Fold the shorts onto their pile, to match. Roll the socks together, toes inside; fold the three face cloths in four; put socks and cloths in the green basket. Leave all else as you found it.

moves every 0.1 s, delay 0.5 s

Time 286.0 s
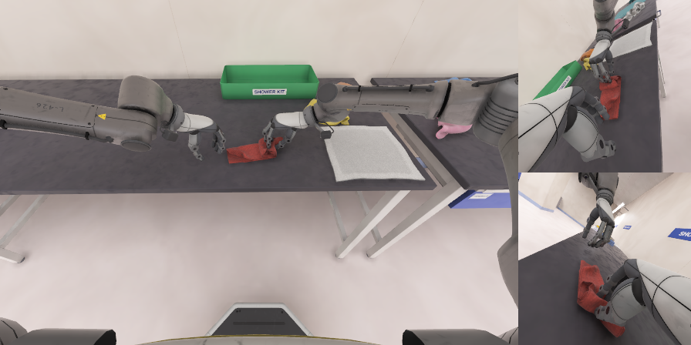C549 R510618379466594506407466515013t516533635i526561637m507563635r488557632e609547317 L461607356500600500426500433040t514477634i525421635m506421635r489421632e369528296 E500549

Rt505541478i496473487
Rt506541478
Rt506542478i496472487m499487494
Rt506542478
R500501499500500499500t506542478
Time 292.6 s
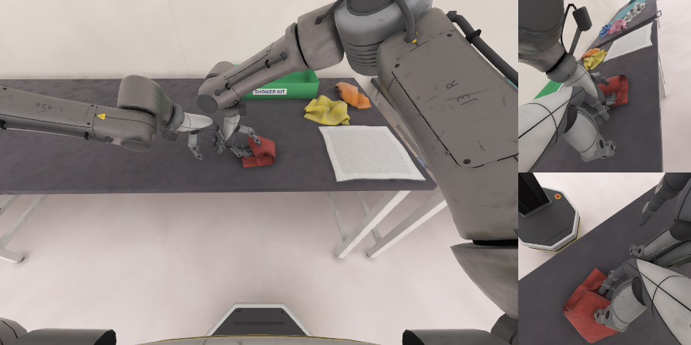C549 R493614371567572519431570480030t515527634i525574635m506573635r489572632e540519326 L461606355500600501426501433040t514477634i525421635m506422635r489421632e369528295 E500549

R490488496498499509500t500510497i500494499r500498500 Lm501494500
R492480496497499513500t498498502i500500501m500499501r500497500 Li501499501m502493501
R494474497497499517500t497493503i500502501m500500501 Li501498501m502491501
R494471497497499518500t496481505i501507502m500504502r500503500 Lm502490501
R498475498496498517500t497482504i501507502m500505501r500505500e530501500 Lm502489500
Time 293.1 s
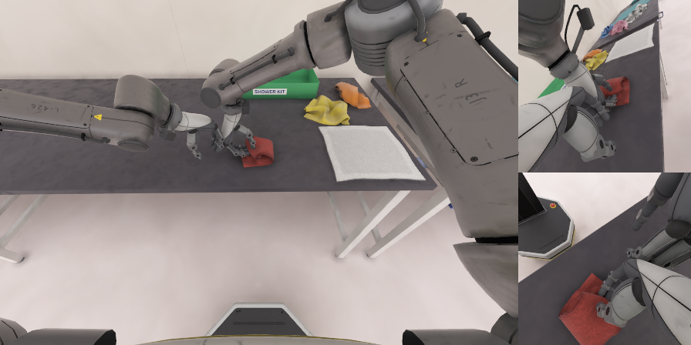C549 R490615370560579516424562478006t518545630i524567633m507569634r489570632e543520326 L460605356502600502426503432037t514477634i524422635m506425635r489421632e368528294 E500549

R507487500496497515500m500506501e531510502
R513493503496497515500t499495501m500506501e534515502 Lm501493500
R516495504495498515500m500505501e533519502 Lm501497500
R517495504495498515500m500501500 Lm499504500
R517496503495497515500m500499500 Lm499506500
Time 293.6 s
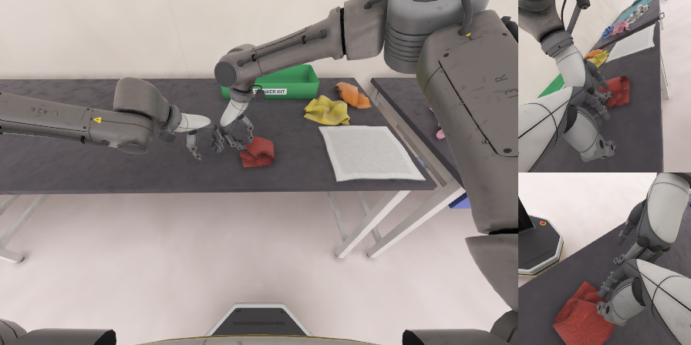C549 R488606369538592511412540475013t517538633i524568635m506567634r489569632e556519327 L460606356502600502427503432039t514477634i525421636m507423636r489421632e368529294 E500549

R517496503495497515500m500498500 Lm499506500
R517496503495498514500
R516496504495498514500m500499500
R516497504494498514500
R512498502495498511500e510519499
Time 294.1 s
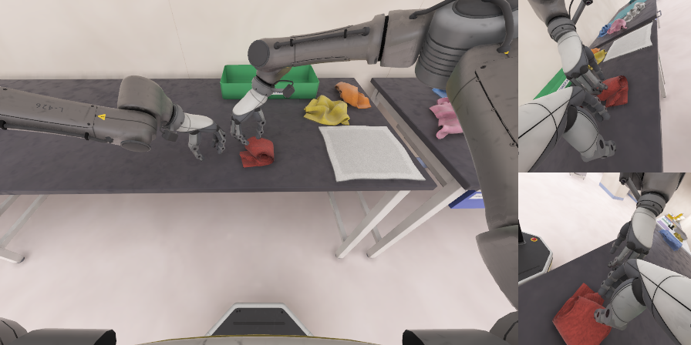C549 R493604371512599504406512468027t515530634i525572636m506574636r489572632e574525327 L461606355500600501426500433042t514477634i525421636m507417635r489421632e369528295 E500549

R506499500e503508499
hold
R500499499500500500500
hold
hold
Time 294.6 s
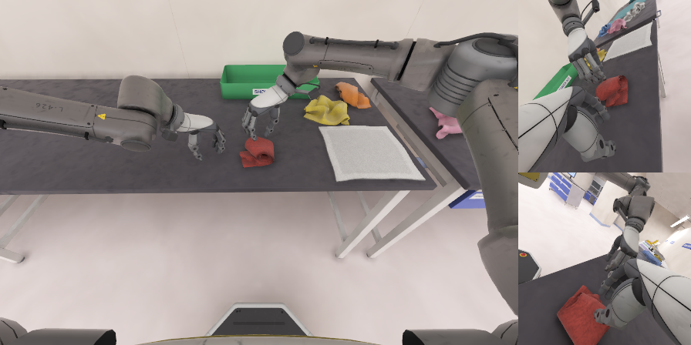C549 R500602373486599495408485465026t515530634i525572636m506572636r489572632e587538326 L461606355500600500426500433040t514477634i525421636m507421635r489421632e369528295 E500549

hold
hold
R506502496500504503500t500498500i500501500m500501500r500502500
R511507494499508506500t499495500i500505500m500505500r500505500
R516512493498512509500t499492500i500508500m500508500r500508500
R516516493497514511500t499491500i500510500m500509500r500509499e536528484
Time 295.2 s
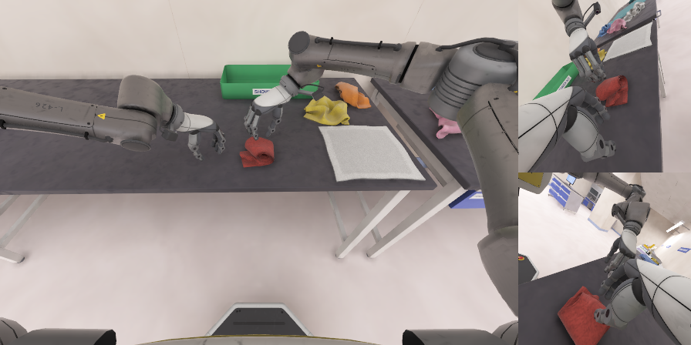C549 R500602373484598493408482464026t515530634i525572636m506572636r489572632e589540326 L461606355500600500426500433040t514477634i525421636m507421635r489421632e369527295 E500549

R513518494498515511500e533531486
R509519496498513509500e524526488
R504517497499508506500e511520493
R501517498m500501500e501515499
R499513499
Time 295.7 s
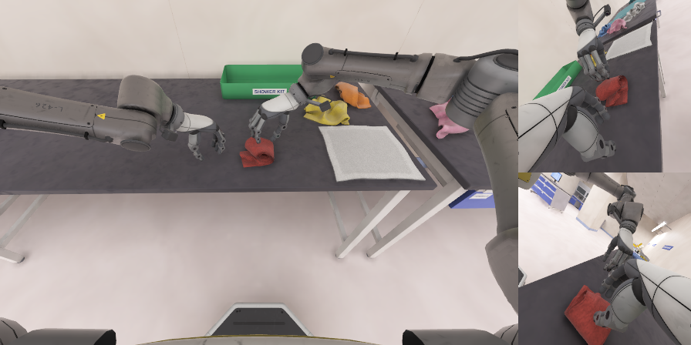C549 R504605371476597494407475474034t514525634i525576636m506576636r489577632e597542323 L461606355500600500426500433040t514477634i525421636m507421635r489421632e369527295 E500549

R499510499
R500505499
R501501499
hold
hold
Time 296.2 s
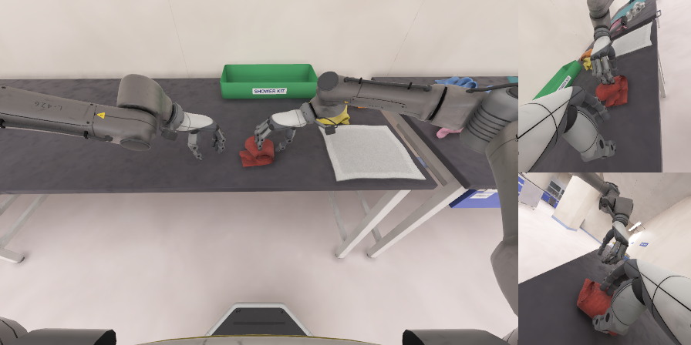C549 R507613370463593497408463492047t513519634i525583636m506582636r489583631e608553318 L461606355500600500426500433040t514477634i525421636m507421635r489421632e369527295 E500549

hold
R500500499
hold
R500501499
hold
Rm500499499
R501500499i500499500
R501501499i500499499
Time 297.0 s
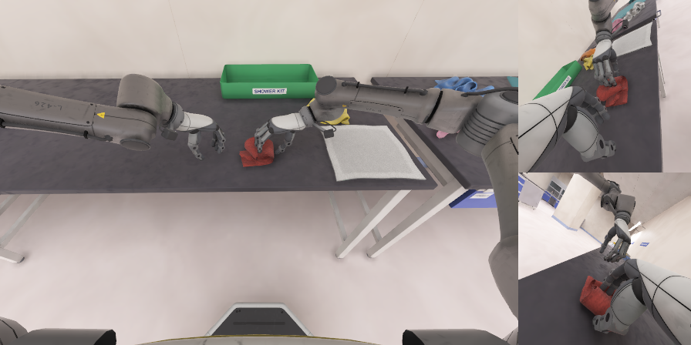C549 R507616370463593497408463491048t513519634i525583636m507583636r489583631e608555318 L461606355500600500426500433040t514477634i525421636m507421635r489421632e369527295 E500549

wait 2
R500501499
hold
Rt500499500
Rm500500501
Rt500498500i499500501
Rt500501500m500499501r500499500
R499500499t501504500i500496500m500496500r500496500
R498500499i500494500m500494500
R497499499t501504500m500494500r500496500
R498499498t501504500i500495500m500494500r500496500
R498500498i500494500m500494500r500496500
R498500499t501504500i500494500m500494499r500496500
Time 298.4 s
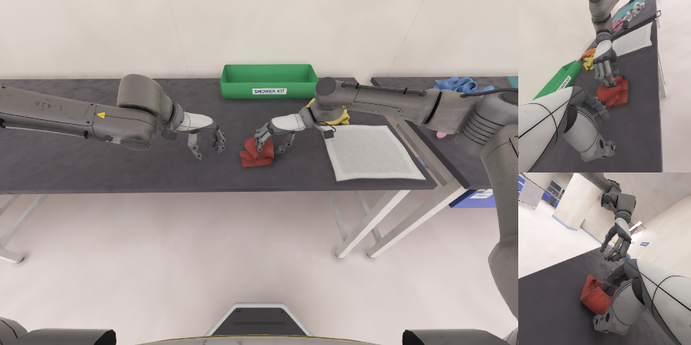C549 R507617370463593497408463491047t514520634i524583636m507583636r489583631e607555318 L461606356500600500426500433040t514477634i525421636m507421635r489421632e369527295 E500549

R498501499t501504500i500494500m500494499r500496500
R498501499t501504500i500494499m500494499r500496500
R498501499t501504500i500493500m500494500r500496500
R498500499t501505500r500496500
R498500499i500494500m500494500r500496500
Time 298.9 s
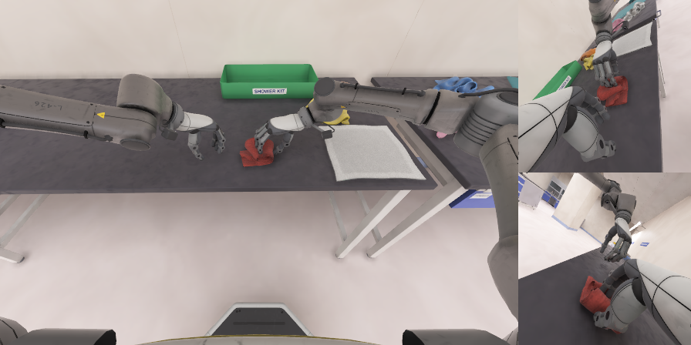C549 R506617370463593497408463491034t514525634i525576636m507576636r489577631e607555318 L461606356500600500426500433040t514477634i525421636m507421635r489421632e369527295 E500549

R498501499t501505500i500492499m500493499r500496500
R498502499t501505500i500492499m500493499r500496500
R498501499t501506500i500492499m500493499r499496500
R498501499t501507499i499492499m500498499r499496500
R498502499t501510498i499493498m499496499r500494500
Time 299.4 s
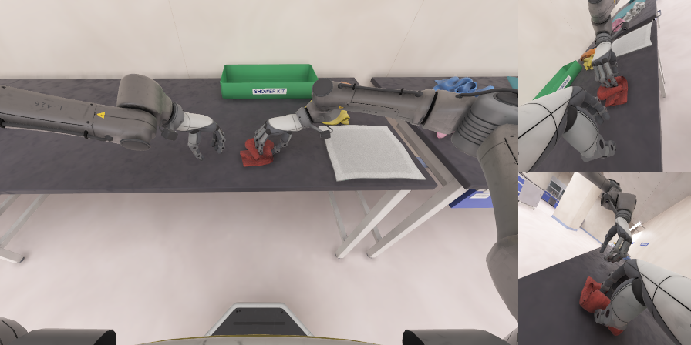C549 R504617370463593497408462491023t515530634i525569636m507570636r489571631e606555319 L461606356500600500426500433040t514477634i525421636m507421635r489421632e369527295 E500549

R498502499t503527491i497484494m499491496r500491500
R498501499t505540482i495476489m499486494r500491500
Rt506543478i495474487m499485493
R499502498t505541478r500495499
Rt505541479i492475488
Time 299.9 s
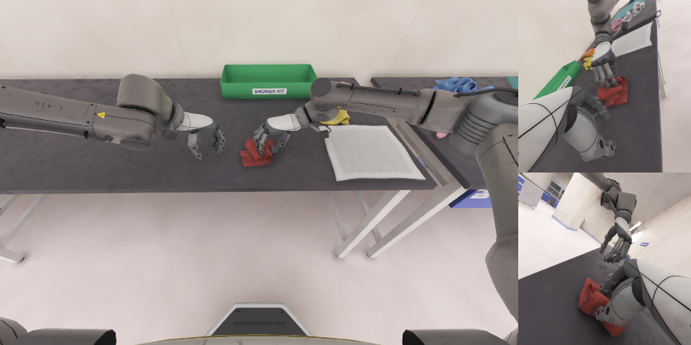C549 R503617370463593497408462491016t515532635i526563636m507565636r489566631e606555319 L461606356500600500426500433040t514477634i525421636m507421635r489421632e369527295 E500549

Rt505540479i494473487m500485493
Rt505540479r500496499
Rt505541479
Rt505541479i494472487
Rt505541478m500484493r501491496
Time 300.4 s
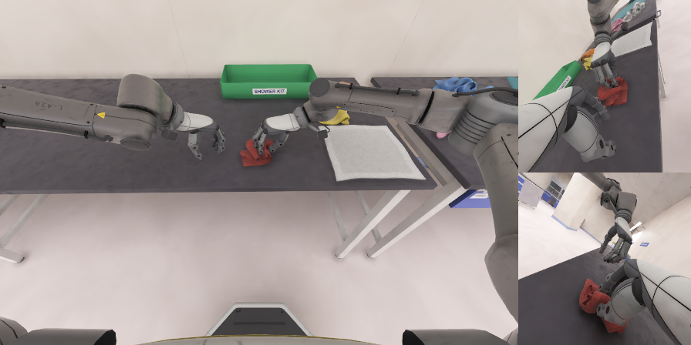C549 R502617370463593497408462491008t517538634i526562636m506564636r488558632e605555320 L461606356500600500426500433040t514477634i525421636m507421635r489421632e369527295 E500549

Rt505541478
Rt506541478
Rt506542478m499484493
Rt506542478i494471486
Rt506542478
R501503499t506542478i494471486m500484493
Rt506542478
R500499499500500498500t506542478
R501497499500499493500t506543477m498483492
R501496499500499488500t506543477i494471486
R500494499501498484500t506543477
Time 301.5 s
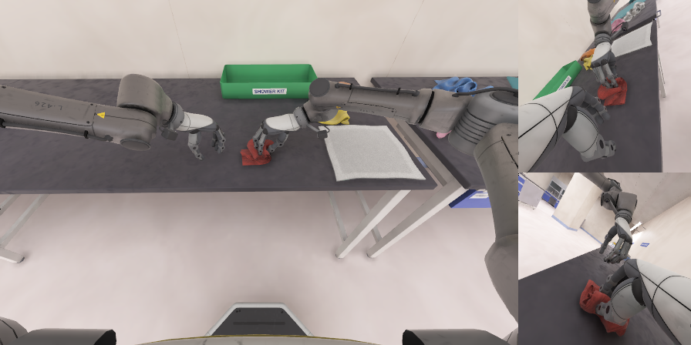C549 R502617370463593497408462491008t516538634i525562637m506563636r489555631e605555320 L461606356500600500426500433040t514477634i525421636m507421635r489421632e369527296 E500549

R499492498502498482500t506543477
R498491498502498481500t506544477e473463509
R496492498503498481500t506544477e468463509
R495492499503498481500t506544477
R493493498503498481500t506545477
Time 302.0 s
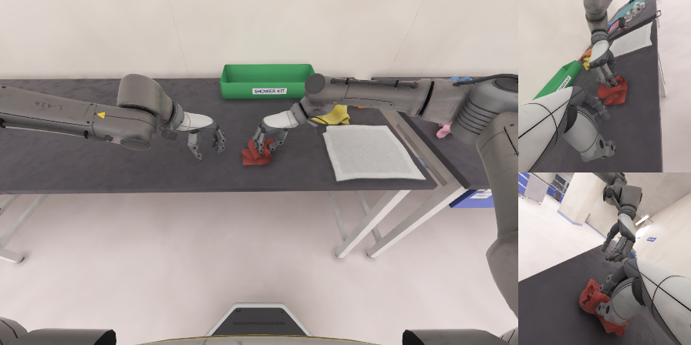C549 R503616370473596497404473490008t516538634i526561637m508562636r489554631e603550321 L461606356500600500426500433040t514477634i525421636m507421635r489421632e369527295 E500549

R492494497503498481500t506545477
R492496497503498481500t506545477i494472487
R492497497503498481500t506546476e458480504
R491497496504498481500t507546476i494472486m498484493e456482503
R491498496504498481500t507547476i494472486e455486502
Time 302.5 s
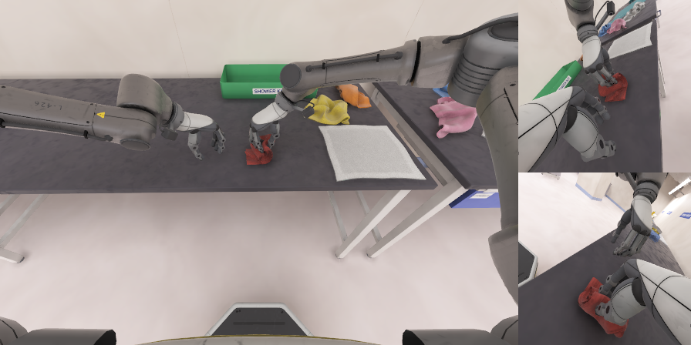C549 R502612369506600500401506486007t516536634i526559636m508561636r489552630e590532325 L461606355500600500426500433040t514477634i525421636m507421635r489421632e369527295 E500549

R491500496504498482500t507547476e455491501
R490502497504497482500t507547476e454495500
R490502497504497482500t507548475i493472486m498484492e453499499
R489503496504497481500t507548475
R490504495504497482500t507548475
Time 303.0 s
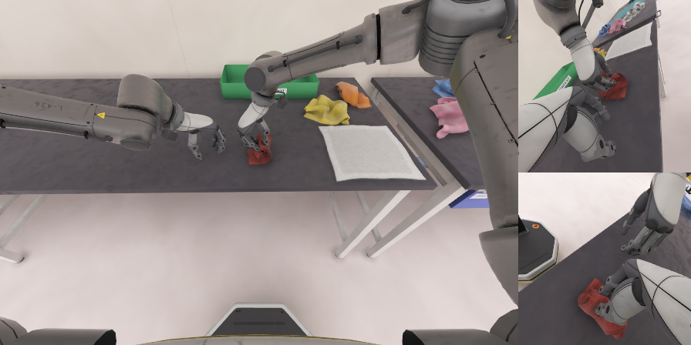C549 R499611368539592506410539484007t516536635i525558637m508560636r489551630e570520326 L461606355500600500426500433040t514477634i525421636m507421635r489421632e369527295 E500549

R490505496504497484500t507548475
R492504497504498486500t507549475
R492503497503498489500t507549475 Lm500499500
R493502497502499493500t507549475
R495500497501499496500t507549475 Lm501495500
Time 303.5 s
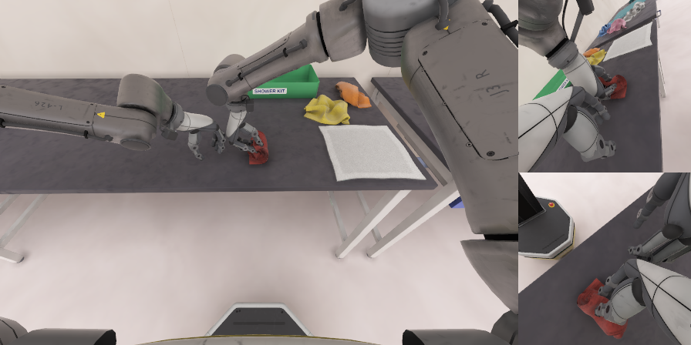C549 R495611368566574514428567484007t516535635i526557636m507559636r489551630e547516326 L461606355500600500426500433040t514477634i525421636m507421635r489421632e370527295 E500549

Rt507549475
Rt507549475 Lm502494500
Rt507549475 Li500495499m502493500
Rt507549475 Lm502492501
Rt507549475 L499498498i501494499m502492501
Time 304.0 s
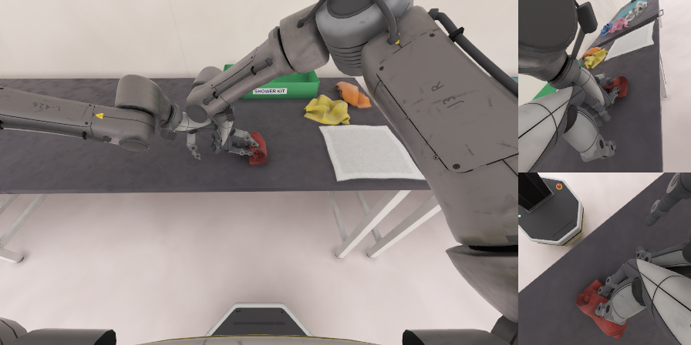C549 R493613367577560520442580486006t516535635i526557636m507559636r489551629e533519324 L460606356501600500427501432036t514477634i524424636m505425635r489421632e369527295 E500549

Rt507549475 L491498498i501494500m502492501
Rt507549475 L481498499500503502500
R499500498t507549475 L472498500i500500501
Rt507549475 L469498500500500501500i500503501m499503500
Rt507549475 L469498501500497501500m499505500
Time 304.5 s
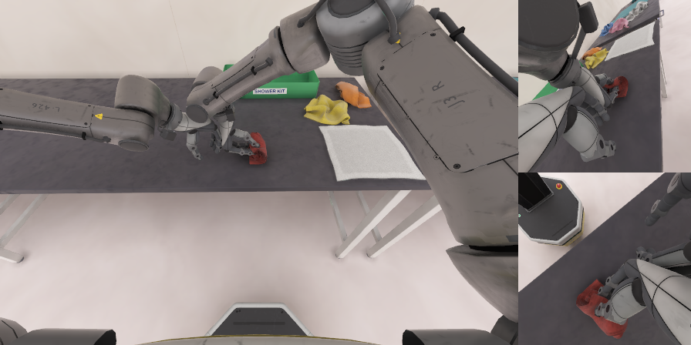C549 R493613367577561520441580485006t516535635i526557636m507559636r489551629e533519324 L460606356501600500427501432038t514477634i524423635m506423635r489421632e369528294 E500549

Rt507549475 L470495503500495501500
Rt507549475 L471493505500494501500
Rt507549475 L472490508500494501500e495494488
Rt507549475 L472488511500493500500e497493490
R501499499t507549475 L473485513500493500500e498492491
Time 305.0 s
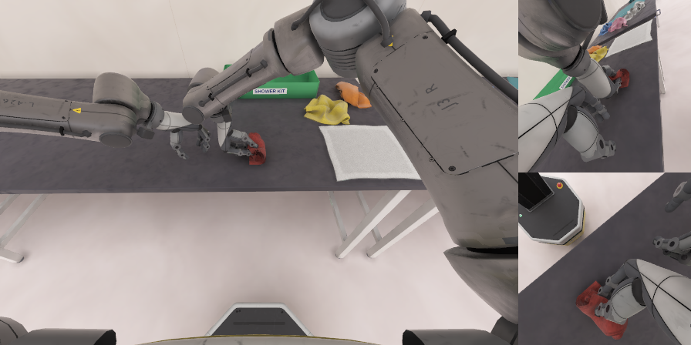C549 R492613367578559520443581485006t516535636i526557636m507559636r489551629e531520324 L449605356500600500425500433043t514477634i525419635m508417635r489421632e364525287 E500549

Rt507549475 L474484514500494501500
Rt507549475 L476482515500494501500
Rt507549475 L479483515500495500500
Rt507549475 L484486513501496500500
Rt507549475 L489489510501497501500
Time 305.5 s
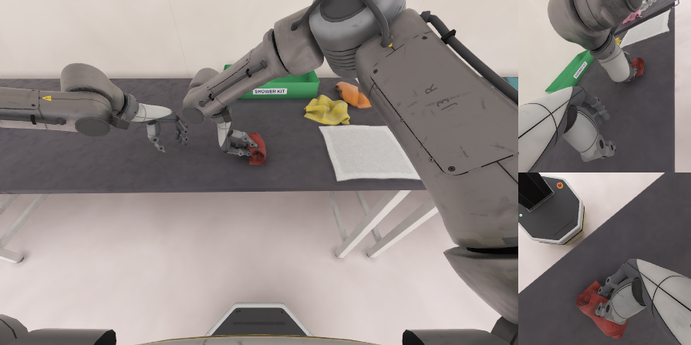C549 R492613367578559520443581485006t516535636i526557636m507559636r489551629e531520324 L432601360500600500434500425040t514477634i525421636m507421635r489421632e360523279 E500549

Rt507549475 L494493505500498501500
Rt507549475
Rt507549475 L501498499
Rt507549475
Rt507549475
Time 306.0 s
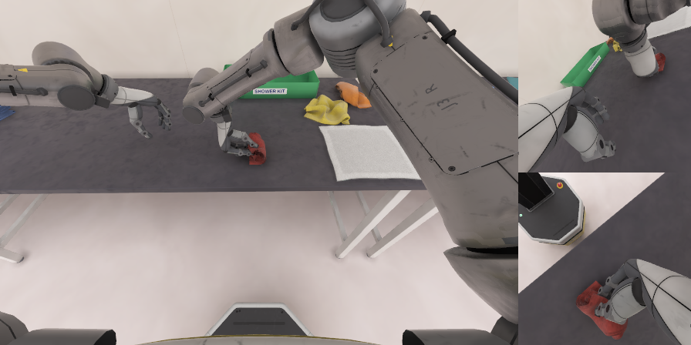C549 R492613367578559520443581485006t516535636i526557636m507559636r489551629e531520324 L420594368500600500441500420040t514477634i525421636m507421635r489421632e359520275 E500549

Rt507549475
Rt507549475
R500500499t507549475
R499501498500501501500t507549475
R498502498t507549475
R498502498499502502500t507549475
R497502498t507549475
R498502499500502502500t507549474e495504500
R499501498t507549474
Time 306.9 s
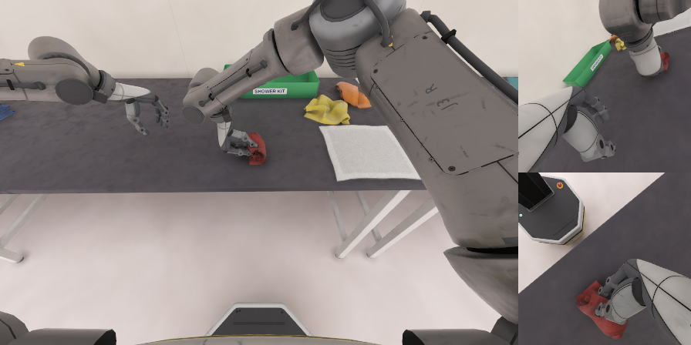C549 R492613367578559520443581485006t516535636i526557636m507559636r489551629e531520324 L419593369499600500442500419040t514477634i525421636m507421635r489421632e360520275 E500549

Rt507549474
Rt507549475
Rt507549475
Rt507549476
R501499499500500501500t506543480i494478489m499488494r500502500
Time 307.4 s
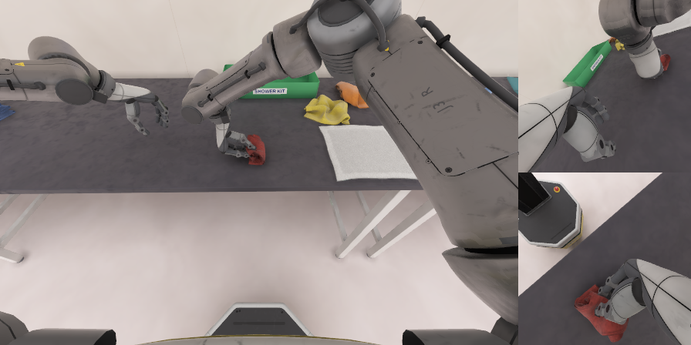C549 R490615366577561517440579486006t516535636i526557636m507559636r489550629e531521324 L419593369499600500442500419040t514477634i525421636m507421635r489421632e360519275 E500549

R500499500499500502500t502520492i498497497m499502498r500513502
R500498500499500503500t499495498i500516500m499514499r500525502
R501497499499500504500t498486499i500520499m499514499r500521501
R501497499500500504500t497484499i498519498m500517499
R501497499500500504500t498486499m500511500r500508500
R501497499499500503500t499496500i499503500m500505501
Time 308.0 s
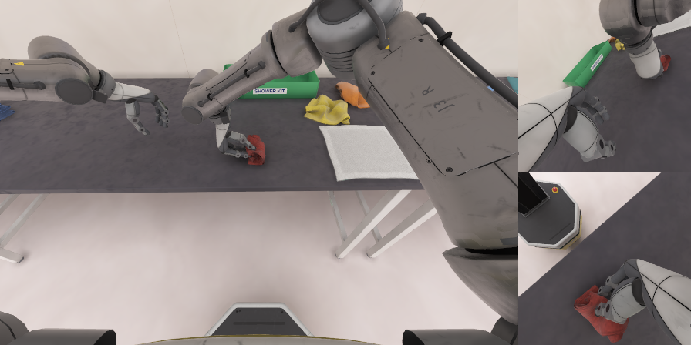C549 R490615366577562517440579487006t516535636i526557636m507559636r489551629e531520324 L419592369499600500442500419040t514477634i525421636m507421635r489421632e360519275 E500549

R501497499499500503500t500501501m500500501
R499497498499500504500t501506500i501500500m500501500r500499500
R496496498499500505500t501514498i500496499m500498499r500497500
R494495498499500505500t502519496i500492499m500496499r500496500
R493495497499500505500t501513497i500494499
